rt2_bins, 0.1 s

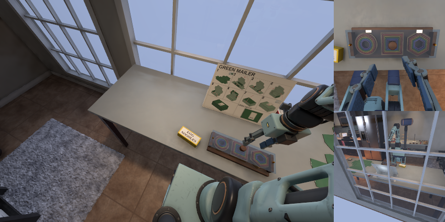R 310 -103 204, 0 0 -100, 24 -97 0, 60. Base. Camera -15 165 710, 52 24 -82, 41 -91 0

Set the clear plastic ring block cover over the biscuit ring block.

0 128 128 128 127 128 128 145 128 128 128
